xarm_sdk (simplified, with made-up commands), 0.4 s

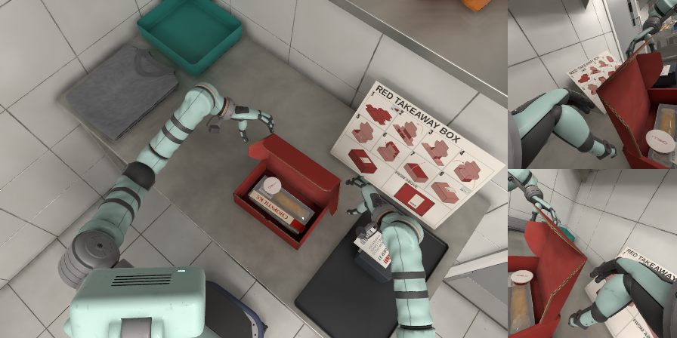R 590 -159 208, -2 46 -89, 82 51 25, 67, tips 12 -1 104, 18 79 105, 3 79 105. L 605 161 209, -5 -46 -89, -78 58 -26, 67, tips 13 1 105, 18 -79 105, 3 -79 105. Base. Camera 154 -128 1185, 33 22 -92, 57 -82 1
right.set_servo_cartesian([590.1, -159.1, 208.4, 164.1, -22.7, 128.3])
right.set_gripper_position(707)
right.move_thumb(12.3, -0.7, 104.4)
right.move_index(18.2, 79.0, 105.4)
right.move_middle(3.0, 78.9, 105.3)
left.set_servo_cartesian([605.2, 161.0, 209.1, -163.9, -22.8, -133.0])
left.set_gripper_position(710)
left.move_thumb(12.8, 0.7, 104.7)
left.move_index(17.9, -79.3, 105.4)
left.move_middle(3.0, -79.1, 105.3)
base.move(0.0, 0.0, 0.0)

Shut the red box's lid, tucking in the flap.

right.set_servo_cartesian([602.3, -130.2, 210.9, 163.2, -16.8, 135.4])
right.set_gripper_position(850)
right.move_thumb(12.2, -7.6, 104.5)
right.move_index(18.2, 86.0, 105.4)
right.move_middle(3.0, 86.3, 105.4)
left.set_servo_cartesian([614.2, 131.9, 211.8, -163.4, -16.8, -140.4])
left.set_gripper_position(850)
left.move_thumb(12.5, 7.5, 103.8)
left.move_index(18.0, -86.9, 105.4)
left.move_middle(3.0, -86.5, 105.4)
